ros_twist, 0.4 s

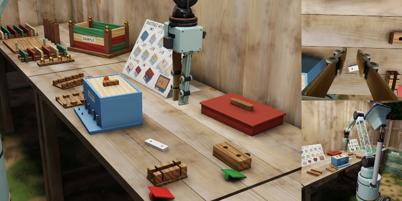R 389 -645 151, 0 1 -100, -67 -75 -1, 32. Base. Camera -807 -1092 634, 84 39 -37, 42 -91 0

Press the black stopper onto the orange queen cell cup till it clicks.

twist: {linear: {x: -0.061, y: -0.229, z: -0.039}, angular: {x: 0.00, y: 0.01, z: 0.00}}
gripper: {position: 0.032}
cmd_vel: {linear: {x: 0.000, y: 0.000}, angular: {z: 0.000}}
